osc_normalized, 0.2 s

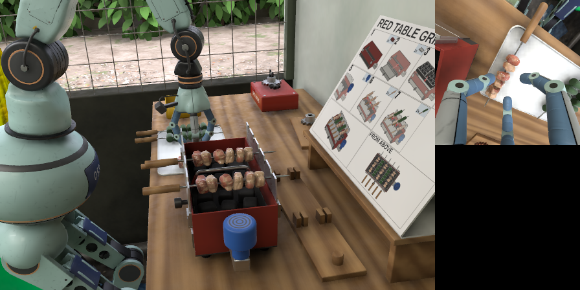R 325 -49 69, -1 0 -100, 0 100 0, 50, tips 0 -33 147, 29 16 147, -28 16 146. Base. Camera 279 -1024 507, 10 90 -42, 99 -13 -5

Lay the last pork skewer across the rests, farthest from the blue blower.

[-0.008, -0.003, -0.082, 0.000, 0.000, 0.007, 0.30, 0.000, 0.000, 0.000, 0.000, 0.000, 0.000, 0.000, 0.000, 0.000, 0.000, 0.000, 0.000]
